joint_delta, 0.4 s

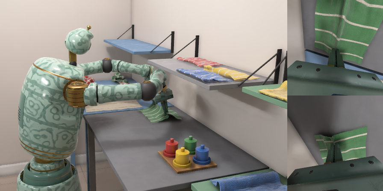R joints 111 18 -90 79 -133 102 125, 661 -79 832, 24 -1 -97, -97 10 -24, 2. L joints 114 21 -95 78 112 -93 -9, 675 97 832, 26 -3 -97, -96 8 -26, 2. Torso joints 144. Base. Camera -147 -1678 1408, 37 89 -26, 92 -38 1

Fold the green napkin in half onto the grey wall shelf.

R516542486648383471626498 L517561491663332563613498 B500500500
